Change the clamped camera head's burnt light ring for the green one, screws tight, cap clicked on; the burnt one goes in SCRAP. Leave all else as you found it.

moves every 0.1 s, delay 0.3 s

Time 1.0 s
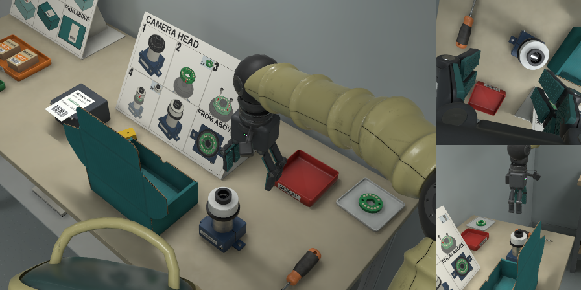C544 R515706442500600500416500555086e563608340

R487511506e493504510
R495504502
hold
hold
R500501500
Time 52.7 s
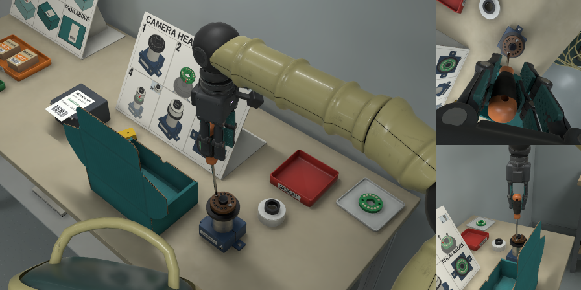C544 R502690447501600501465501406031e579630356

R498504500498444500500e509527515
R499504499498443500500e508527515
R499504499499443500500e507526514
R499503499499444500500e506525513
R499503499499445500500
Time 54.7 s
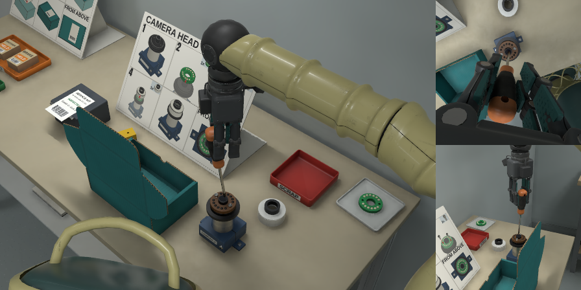C544 R506688443500600500493500400031e582628352

R505499494500556499500e481472479
R504499494500555499500e478473480
R503498496501552500500e476475482
R501499498501547500500e480481486
R500500498500547500500e480485489
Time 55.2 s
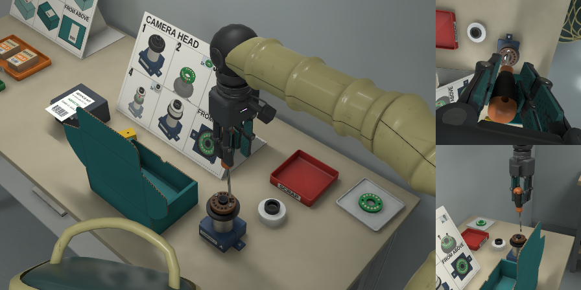C544 R509688440500600499410500456031e573613341

R500500499500552500500
R499499499500555499500e464478486
R498498499500555499500
R499502500501545500500
R500505500501524500500
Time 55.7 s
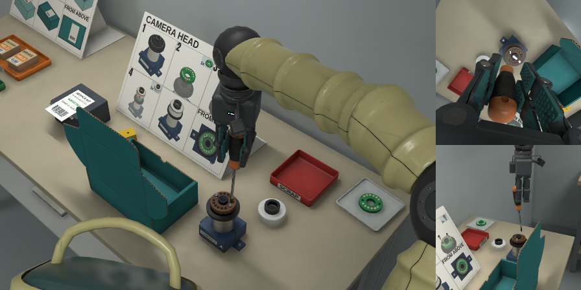C544 R509688439499600500412500548031e558603334

R501506500
hold
hold
hold
hold
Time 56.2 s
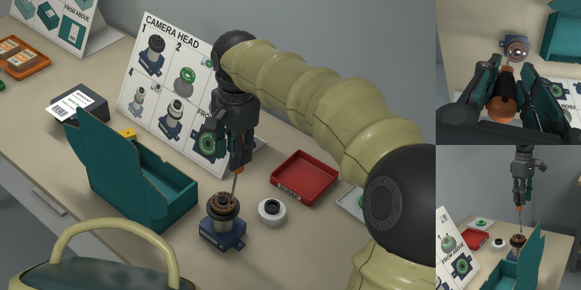C544 R509690439500600500439500579031e548598331

R499502502
R498503504
R498505503e502504505
R500507501
R501505500
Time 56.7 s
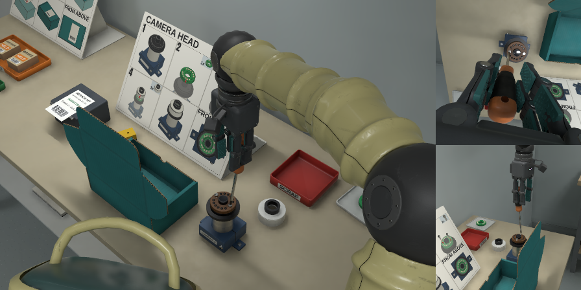C544 R509690440500600500439500579031e548599332

hold
hold
R500504499500476500500
R500504498500451500500e539517510
R502503498499442501500e548523514
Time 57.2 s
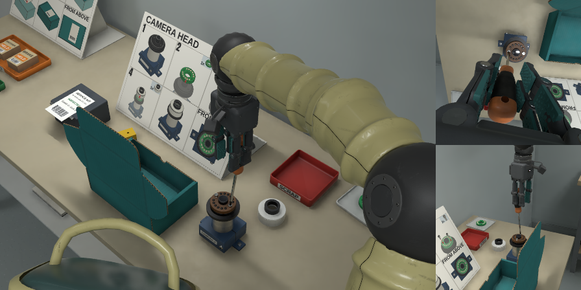C544 R509691440500600500439500579031e549600333

R503503498498442501500
R502503498498441500500e541529518
R502503499498441499500
R502503501498441500500e532531520
R501503501498442500500
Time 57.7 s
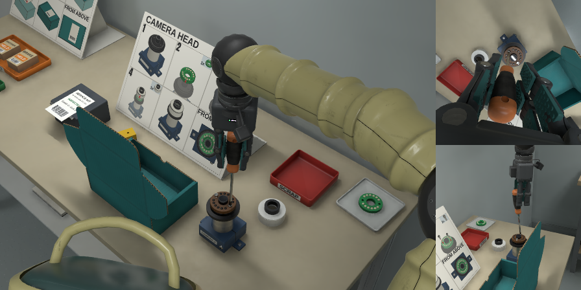C544 R509691439500600502400500491031e570610338

R500503501499442500500e525531519
R499503501499441500500e524533519
R499503501499441500500
R499503501498442501500e519531518
R498503500498443500500
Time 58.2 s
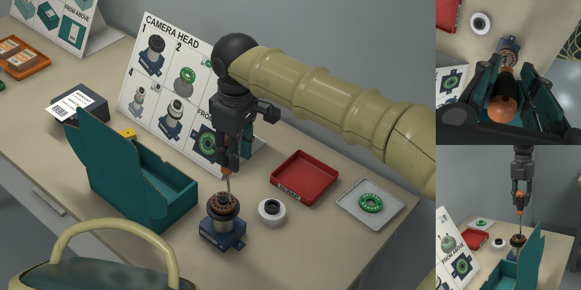C544 R510691440501600501462501408031e584626347

R498503500498443500500e515530517
R498503499499443500500
R499503499499444500500e512529515
R499503499499444500500
R499503499499445500500e508527514
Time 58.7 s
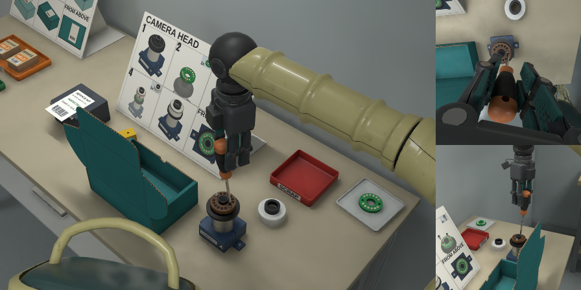C544 R509691440501600501562500421031e592640355

R499500499499461500500
R500496500499483500500
R500494500500512500500
R500495500500537500500e495483492
R501498500500551500500e494480489
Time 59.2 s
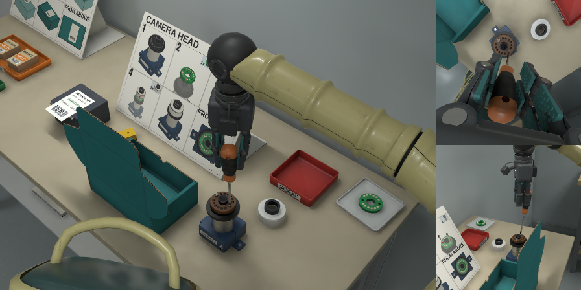C544 R509691440500600500599500486031e595650361

R502500500500554500500
R502499500500554500500e491475486
R501498499501556499500e490476487
R501499500500557499500
R501500499500556500500e485473485
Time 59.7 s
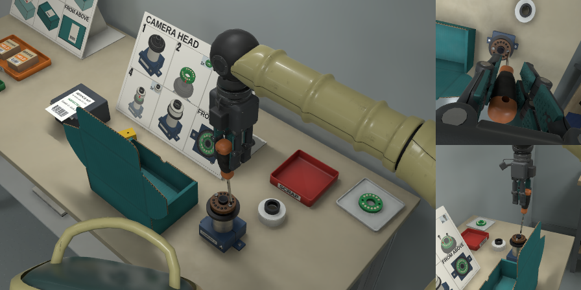C544 R509690440500600499553500415031e591638355

R501499499501557500500
R501499499501557500500e482473484
R500498499500557500500
R500499499500559500500e476473484
R500499498500559500500
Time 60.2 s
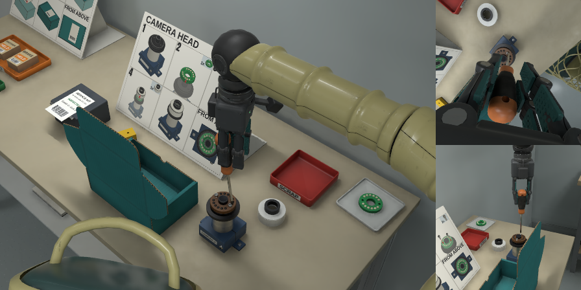C544 R510690440500600500452500413031e583624346

R500499498500560499500e470472483
R499499499500560499500
R499499499501559500500e463473484
R499499499501560500500
R499498499501560500500e456477485
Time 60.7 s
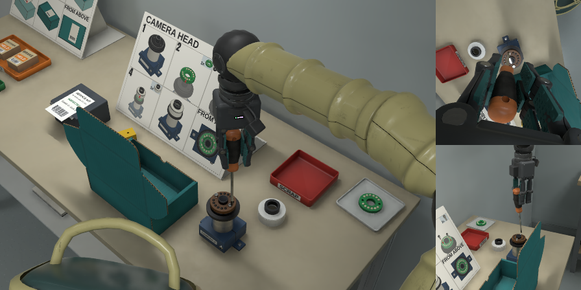C544 R510690439500600500400500494031e571612339

R499499501500560499500
R499499501500560499500e450482488
R499499501501558500500
R499499500501548500500
R500499500500536500500e474495496
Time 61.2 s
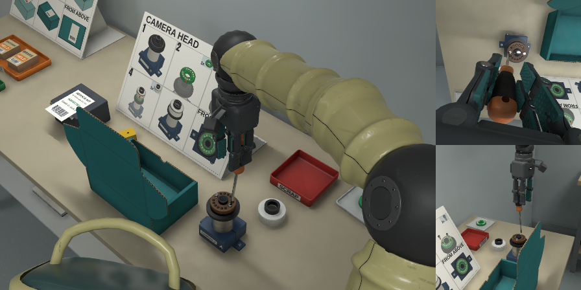C544 R509690439500600500461500592031e543597330

R500499501500519499500
Re500500500
R499500500500501500500
hold
R500500500
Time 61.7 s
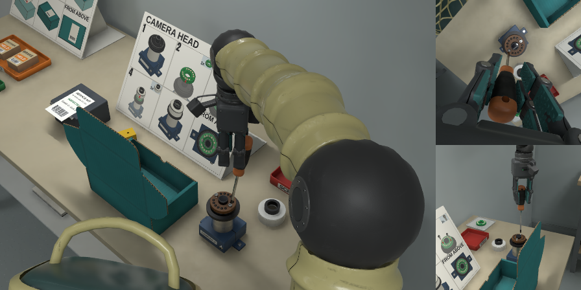C544 R509690439500600500515500599031e531594328

hold
R499501500
R498503500
R498505501
R499506500
R500504500
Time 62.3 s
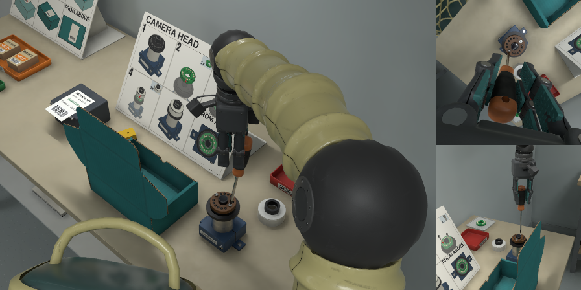C544 R508690439500600500515500599031e531594328

hold
hold
R500503499500476500500
R500504498500452500500e546510508
R501504498499443501500e557516512
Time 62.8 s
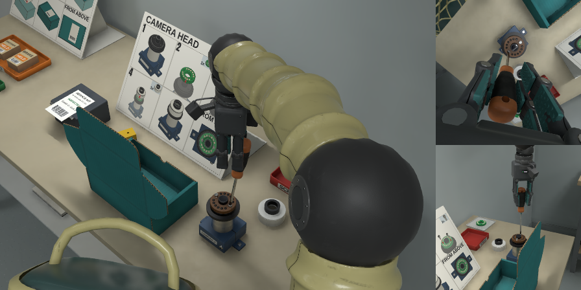C544 R508691440500600500515500599031e530594329

R501504499498442502500e556520514
R500504499497442501500e552523516
R500504498497442501500e549525517
R501504498497442501500e546527517
R501504498498441501500e543529518
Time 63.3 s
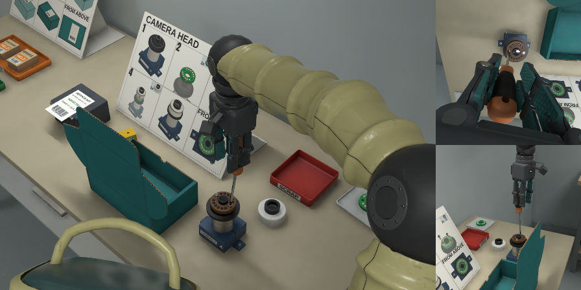C544 R508691439501600502426500567031e554601333

R501504499498442501500e539530519
R501504500497442501500e536531519
R501504500497441501500e533532520
R501504500498442501500e530533519
R500504500498442501500e527533518
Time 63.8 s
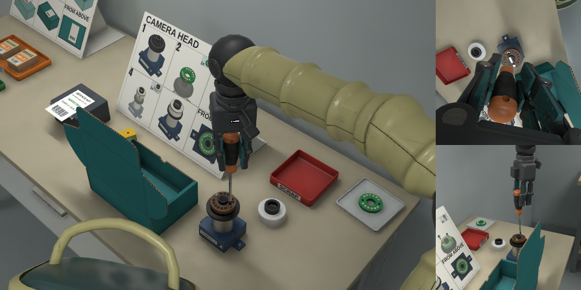C544 R509691439501600501406501467031e575615341

R500504500498442501500e524533518
R500504501498442501500e521532518
R499504500498442501500e518532518
R499504500498443501500e515531518
R499504500498444500500e512529517
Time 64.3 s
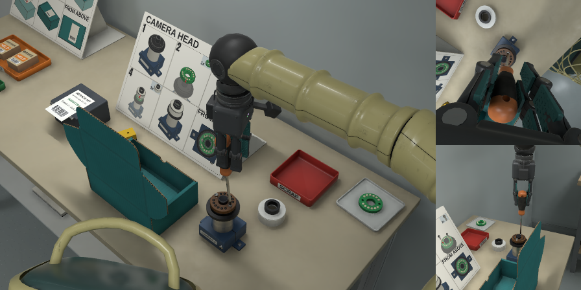C544 R510691440501600501484502401031e588630350

R499504500498444500500e510528516
R499503500499444500500e509527516
R499503500499445500500
R499503500500446500500e507525513
R499500500500461500500
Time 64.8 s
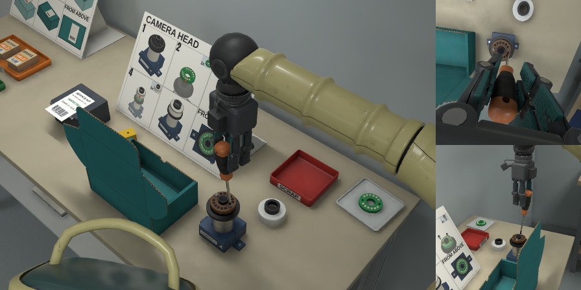C544 R509691440500600500577500437031e594645358

R500496501
R500495501500512501500e499495497
R500496500501537500500e496484492
R501498499500551500500e494478488
R501499499500555500500e493475486
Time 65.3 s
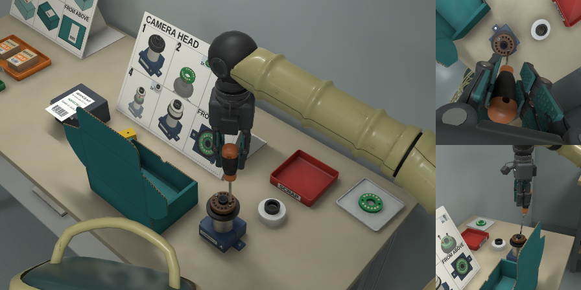C544 R509690440500600500597500478031e595650361

R501499499500554500500e492476487
R501499499500554499500
R501499499500555499500e488474486
R500499499501555500500
R501499499501556500500e486474484
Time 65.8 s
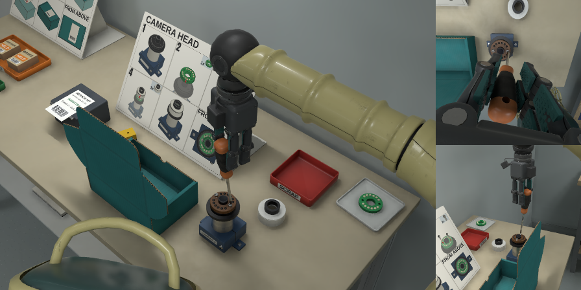C544 R509690440500600499535499406031e591637354

R500498498500557500500
R499499498500558500500e480473485
R499499499500559499500
R500499499500559499500e474472484
R499498499500559500500
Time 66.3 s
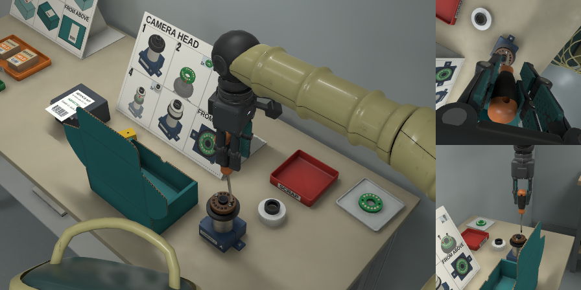C544 R509690439499600500435499424031e582623345

R499499500501560500500e468472484
R499499500501560499500
R498499500500560500500e460474484
R498499501501559500500e459477486
R500499501501560499500
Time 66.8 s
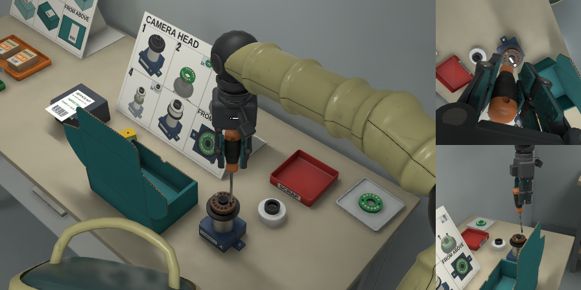C544 R509690439500600500403500525031e565607337

R500499501500560499500e451480487
R499498501500558500500
R500499502501549500500
R500499501501537500500e467492494
R500500500500521499500
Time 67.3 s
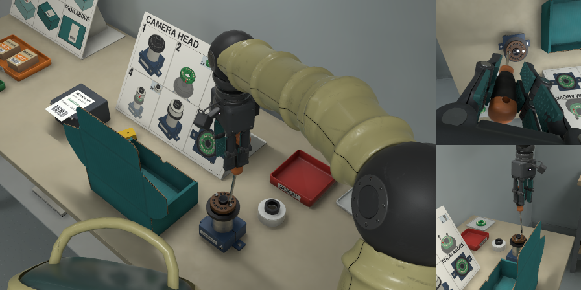C544 R508690439500600500479500598031e540596330

R501500500
R500500500500501500500
hold
hold
R501501501
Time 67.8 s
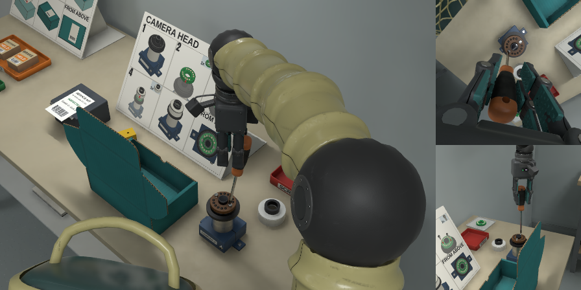C544 R508690440500600500515500599031e531594328

R502503502
R502505501
R500506500
R500504500
R500503500
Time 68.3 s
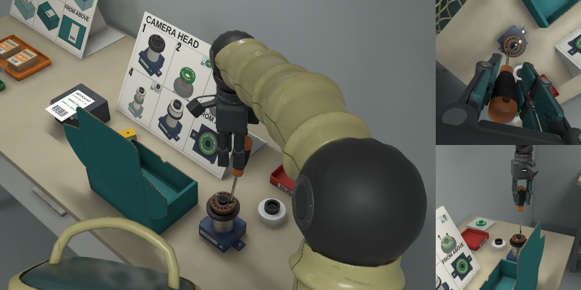C544 R509691440500600500515500599031e531594329

R500503500
hold
R499503500500498500500
R499503500500479500500e522505504
R500503500500456500500
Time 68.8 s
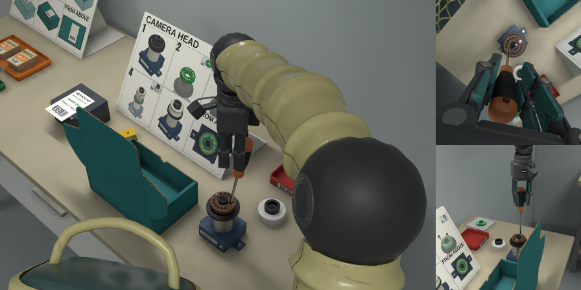C544 R509691440500600500515500599031e531594329

R501504500499445501500e553516512
R501503500498442502500e555520514
R500503499498442501500
R499503499498441501500e549524517
R499503499498442501500
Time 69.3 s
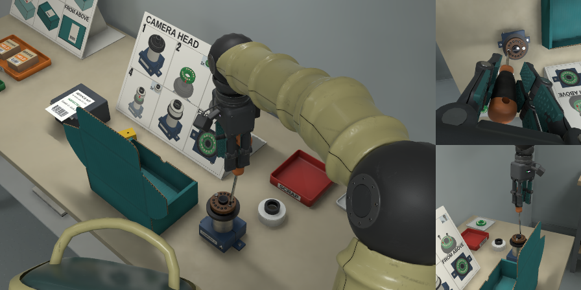C544 R509691440501600501444499583031e549600333

R500504500497442501500e543529519
R500504499498442501500e540531519
R500504499498442501500e536532518
R501504499498442501500e532532519
R500504500498442501500e529532519
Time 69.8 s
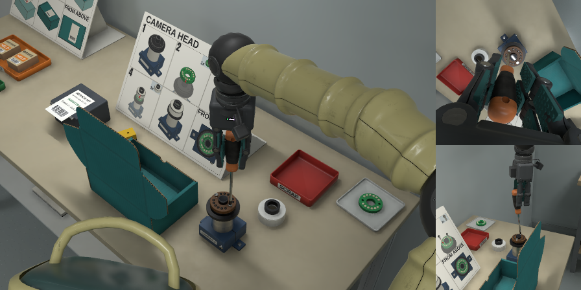C544 R509691440501600501400501490031e571612340

R500504500498442501500e526532519
R500504500498442500500e523532519
R500504499498441500500e521532518
R500504500498442501500e518531517
R499504500498443501500e515530517
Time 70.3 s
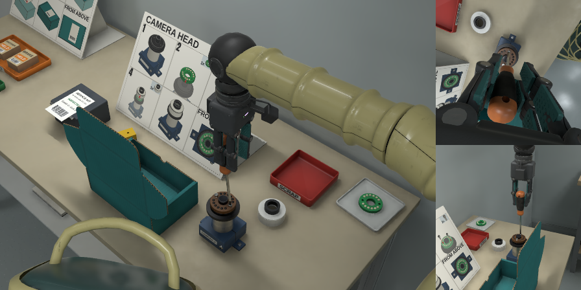C544 R509691440501600501461501408031e585627349

R499504500498444500500e513529516
R499504499499445500500e511528515
R500504499499445500500e510527514
R500503500500444500500e510527513
R500503500500444500500
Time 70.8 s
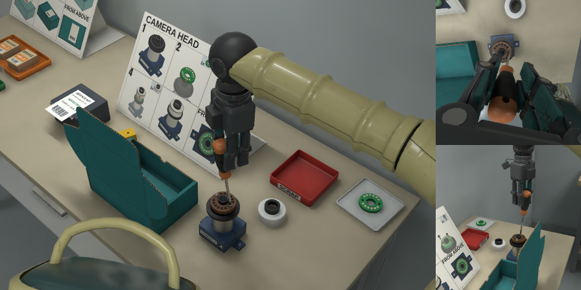C544 R509691440500600500561500420031e593642356

R500501500500459500500e505518509
R500497500500481500500
R500495501500509501500
R500495500500535500500e496484492
R501498499500550499500e494479489
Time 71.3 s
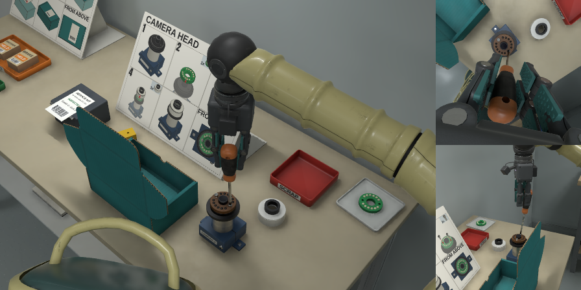C544 R509691440501600500599499486031e596651362

R501500500501554499500
R500499500501555500500e492476487
R500498499500556500500
R501499500500556500500e488475486
R500499500500557500500
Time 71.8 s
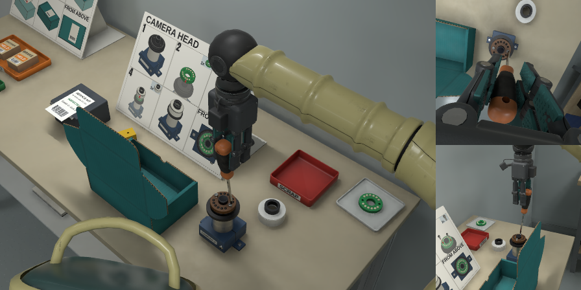C544 R509690440501600500554500416031e592640356

R500499500501557500500e485474486
R500499500501557499500
R500500499500557499500e480473485
R500499499500558500500
R500498500501559500500e475472483
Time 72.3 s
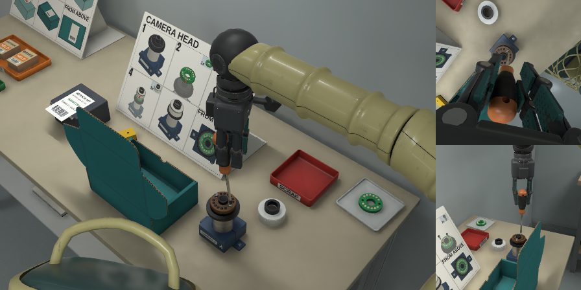C544 R509690440500600500453500412031e584626348

R500498500501560500500
R500499500500560500500e469472484
R500499500500560500500
R500500500500560500500e462475485
R500499500501560499500
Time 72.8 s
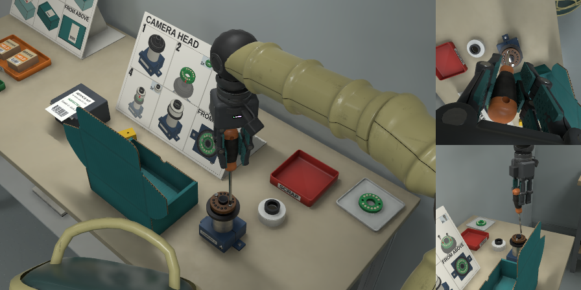C544 R509690440499600500400499502031e569611339

R500498500501559499500e456478485
R499498500500559500500
R500500500500559500500e452483489
R500499500501550499500
R500499500501537499500
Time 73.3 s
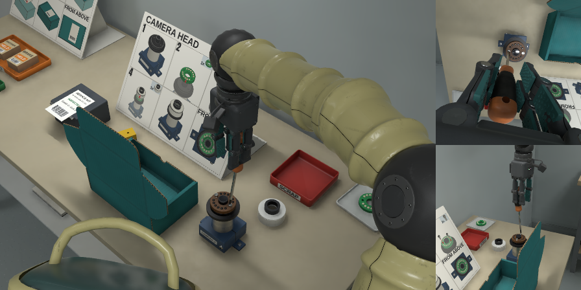C544 R509690440499600500458500591031e546598332

R500499500500521500500
hold
R501500500500501500500
hold
hold
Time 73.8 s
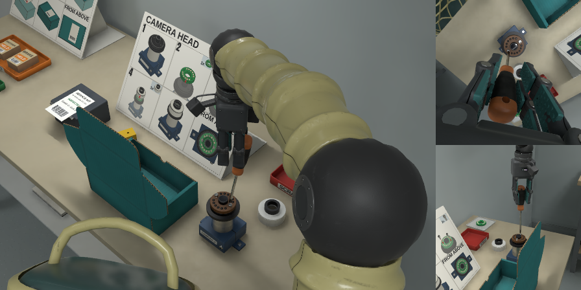C544 R509690440500600500515500599031e531594329

R500501500
R500503499
R500505499e504502501
R500506500
R500505500
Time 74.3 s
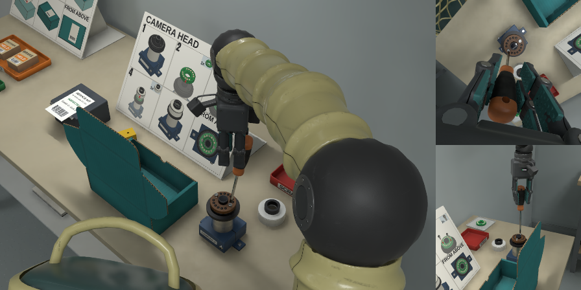C544 R509690440500600500515500599031e531594328

hold
hold
hold
R501504500500476500500
R501504500499452500500e544511509
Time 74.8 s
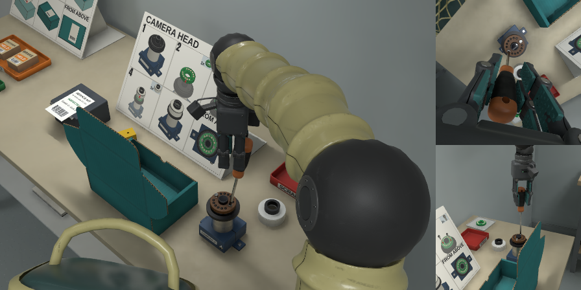C544 R509691440500600501515499599031e532595329

R501504500499443501500e554516513
R501503500498442501500e555520515
R500503499498442501500
R500503499498442501500
R500504499497442501500e545528518
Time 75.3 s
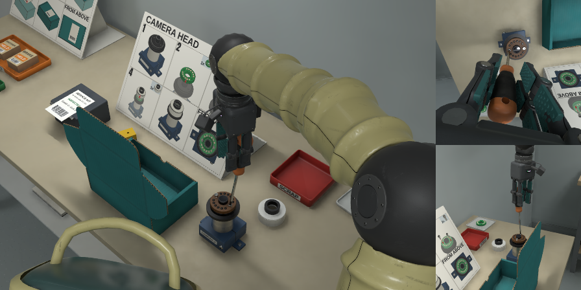C544 R509691440501600502442499581031e551600332

R500504499497442501500e543531521
R501504500497441501500e539531520
R501504500497441500500e534531520
R500504500498442500500e530532520
R500504500498443500500e527532519
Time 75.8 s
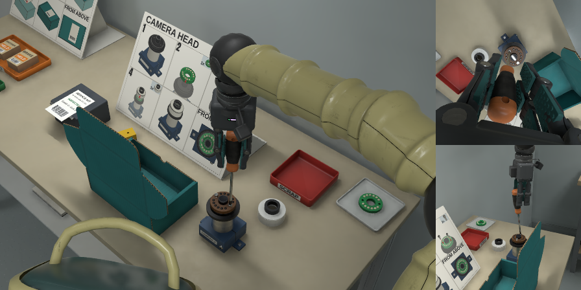C544 R509691440500600501401500488031e572613340

R500504500498442500500e524531518
R500504500498442500500e522531518
R500504500498442501500e519531518
R499504500498442501500e517531517
R499504499498443500500e515530517
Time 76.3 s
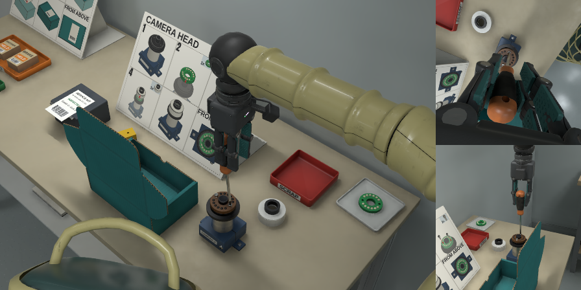C544 R509691440501600501463501407031e586628349

R499504499498444500500e513528516
R499504499498445500500e511527515
R499504499499445500500e509527514
R499504499499444500500e508527514
R500503500500445500500e508526513
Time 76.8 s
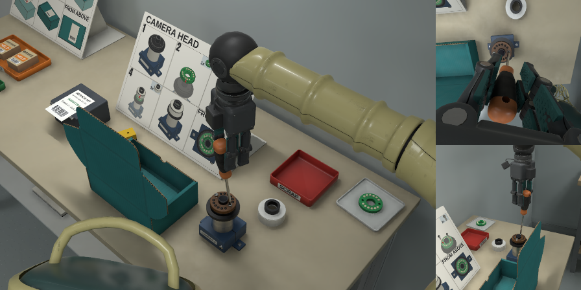C544 R509691440500600500562500422031e593642357

R500500500500461500500
R500496501
R500495501500512500500
R500496500501537500500e496484491
R501499499501550500500e495480489
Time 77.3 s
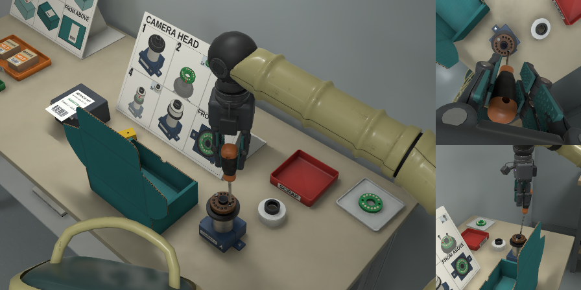C544 R509691440501600500599499485031e596651361

R501499500500554500500e493477488
R501499500500555500500e491475487
R500499500500556499500e489475487
R501499500500557500500
R501499500500557500500e486473485
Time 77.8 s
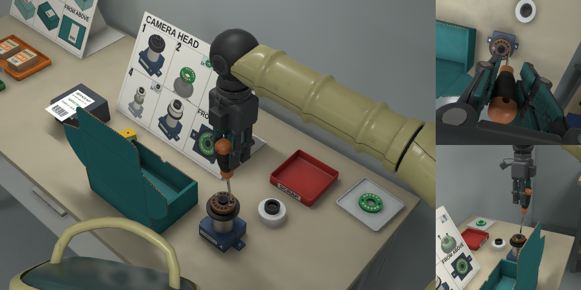C544 R509690440500600500553500415031e592640356

R501499499500557499500e485474485
R501499500501557499500
R500499500501557500500e480472484
R500499499500558500500
R501499499500559500500e475472484
